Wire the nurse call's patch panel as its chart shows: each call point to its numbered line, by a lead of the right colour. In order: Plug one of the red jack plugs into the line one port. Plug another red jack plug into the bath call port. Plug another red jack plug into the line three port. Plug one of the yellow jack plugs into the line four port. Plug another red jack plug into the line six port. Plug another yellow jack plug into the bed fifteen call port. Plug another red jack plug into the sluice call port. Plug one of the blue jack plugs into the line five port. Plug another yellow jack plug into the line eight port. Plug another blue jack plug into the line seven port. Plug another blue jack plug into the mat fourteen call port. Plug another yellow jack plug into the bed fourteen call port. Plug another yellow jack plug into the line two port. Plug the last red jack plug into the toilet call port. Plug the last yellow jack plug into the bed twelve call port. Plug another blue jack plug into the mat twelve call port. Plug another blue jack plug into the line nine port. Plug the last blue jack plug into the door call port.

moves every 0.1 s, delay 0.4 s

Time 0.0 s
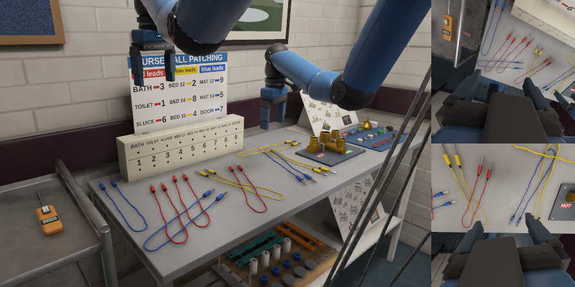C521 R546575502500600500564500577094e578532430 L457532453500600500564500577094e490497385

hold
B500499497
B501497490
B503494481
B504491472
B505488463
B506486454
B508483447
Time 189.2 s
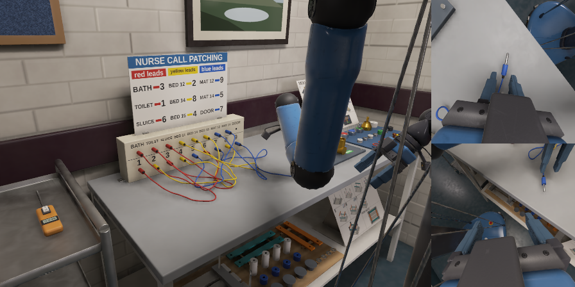C521 R606599451432573503505500600094e667577375 L569612494524597498474505404030e556578418

L506516498496502500500
L505516498
L503513499
L501509499
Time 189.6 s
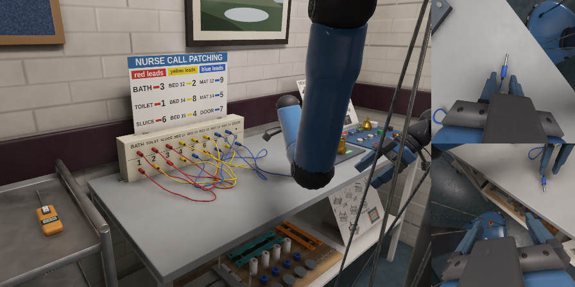C521 R606599451432573503505500600094e667577375 L570615494523597497474503403030e556578418

L501505499500500500470
L500502500
hold
hold
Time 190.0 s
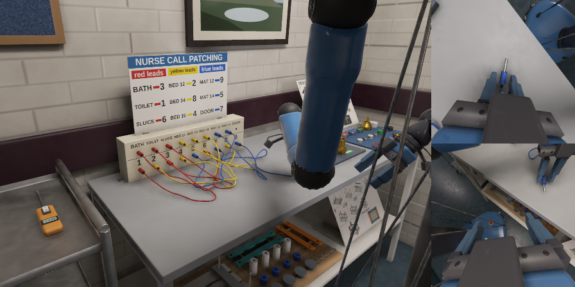C521 R606599451432573503505500600094e667577375 L572621493523597494472500404030e556578418

hold
hold
L500499500
L500493500
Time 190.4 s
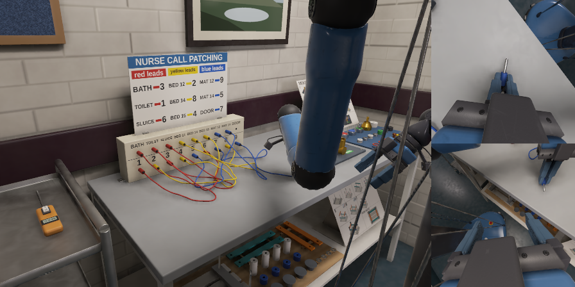C521 R606599451432573503505500600094e667577375 L572622493523597494472500404013e556578418

L500486500500499500500
L499474503503494500500
L497465506505488499500
L492464513505477498500
L487468520503467498500
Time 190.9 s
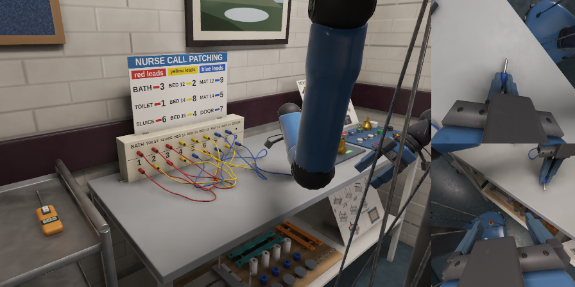C521 R606599451432573503505500600094e667577375 L572620493523597494473500404013e556578418

L484475525500462498500
L482482527497461498500
L481489528495460499500
L479492529495459499500
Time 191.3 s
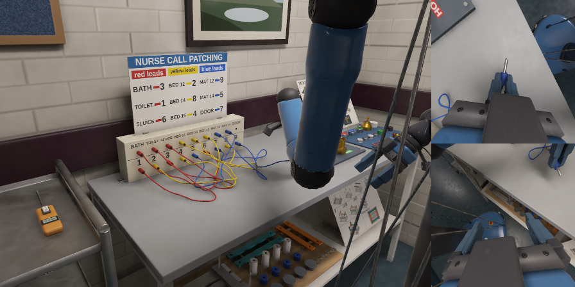C521 R606599451432573503505500600094e667577375 L569605497524597507499507400013e556578419

L478493529497459500500
L477494528499459500500
L477494527501459500500
L477494527501459500500
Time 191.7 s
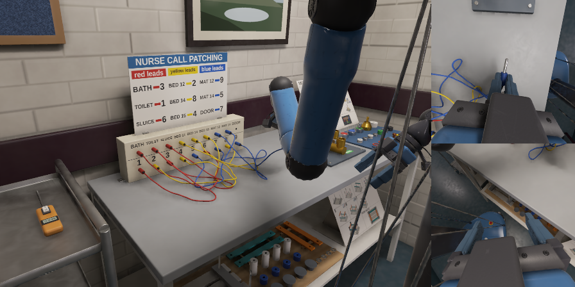C521 R606599451432573503505500600094e667577375 L561599509519597515556502417013e555576427

L477494526500458500500
L476494525500458500500
L475494525500459500500
L475493526501460501500
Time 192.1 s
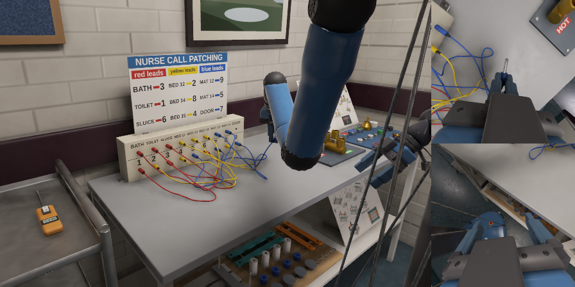C521 R606599451432573503505500600094e667577375 L551596522508597523594500466013e553574436

L473493529501464501500
L472496531500471500500
L475502529500482500500
L481508524501493500500
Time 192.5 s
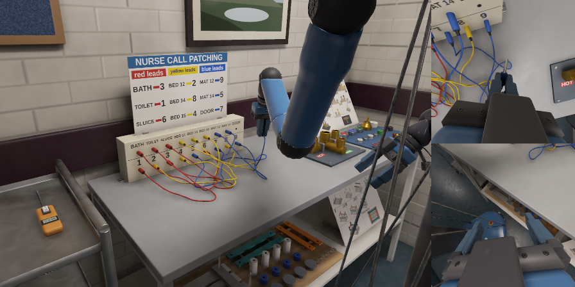C521 R606599451432573503505500600094e667577375 L540594533493597523596500529013e552570446

L489511514
L496510505
L500506501
L501502499500500500500
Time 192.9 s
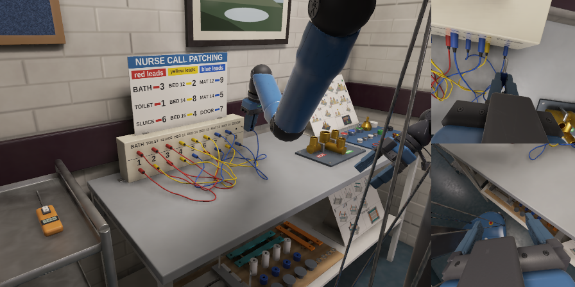C521 R606599451432573503505500600094e667577375 L529593546485597518579501561013e549562459

hold
hold
L498500503499501499500
L497501505
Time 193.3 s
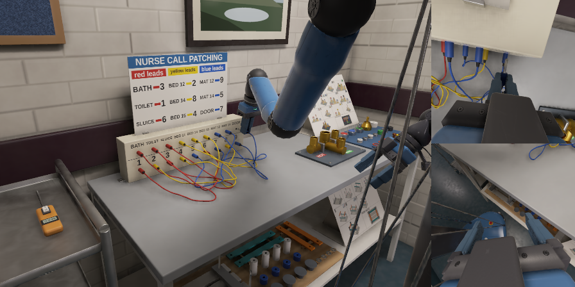C521 R606599451432573503505500600094e667577375 L527597549485597519579500562013e547560461

L496500506
L495500506
L494499507
L494499507
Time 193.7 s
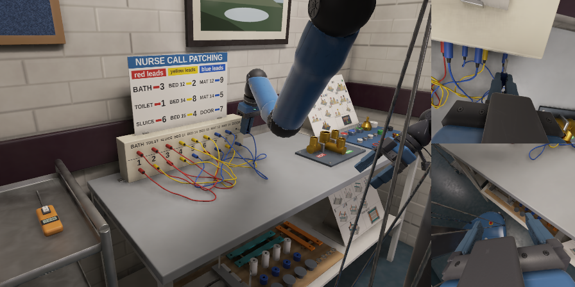C521 R606599451432573503505500600094e667577375 L526597550486597518579500561013e547560462

L493500510
L492499511500500500500
L491499512
L491500512
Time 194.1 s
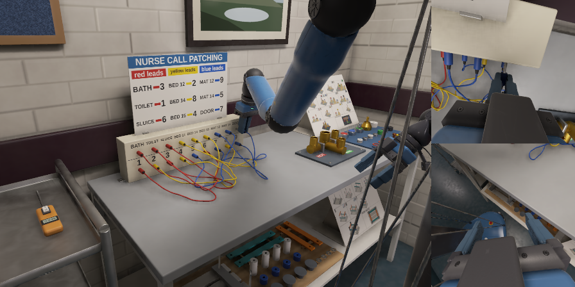C521 R606599451432573503505500600094e667577375 L524597552486597518579500561013e546557464

L490500514
L491500513
hold
hold
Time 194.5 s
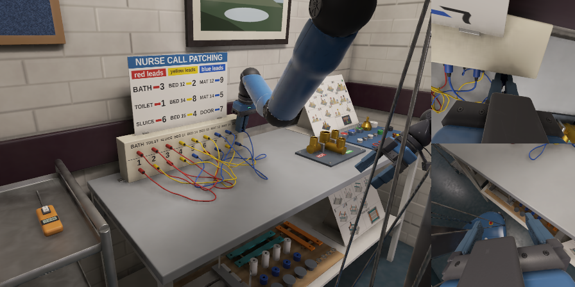C521 R606599450432573504505500600094e667577375 L522597555487598517579500561013e544554468

hold
L498500504
L501500500502500501514
L501500500
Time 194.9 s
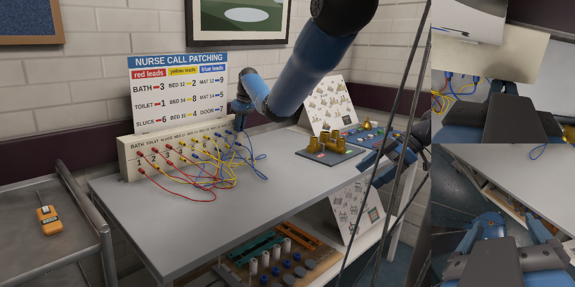C521 R606599450432573504505500600094e667577375 L521597557487598516579500561013e543551470

L501500500
hold
L501499498
L504495495
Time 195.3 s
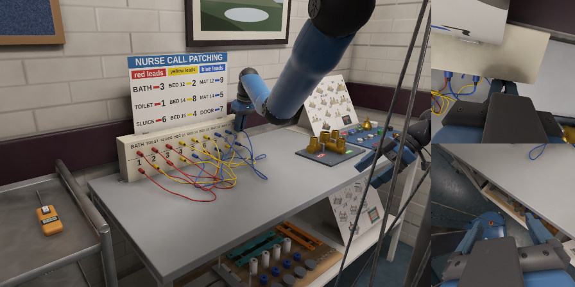C521 R606599451432573503505500600094e667577375 L521597557486598517579500562013e544553469

L507490491
L508485487
L507482483500500500533
L502481473
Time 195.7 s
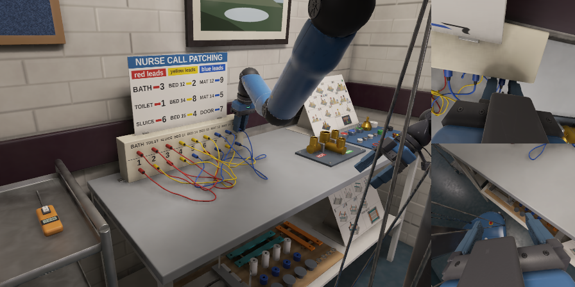C521 R606599451432573503505500600094e667577375 L521597556486597518579500562027e544553469

L496481463500500501500
L491480451502500502500
L490478444504500502500
L491480448506500503500
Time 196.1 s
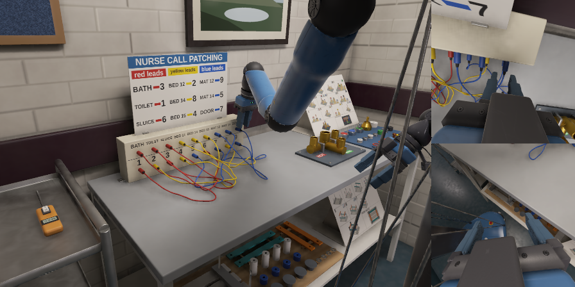C521 R606599451432573503505500600094e667577375 L524590550486597518579500561027e546557465

L493484457508501504500
L495489471507501504500
L497493483504500502500
L498497493501500501500
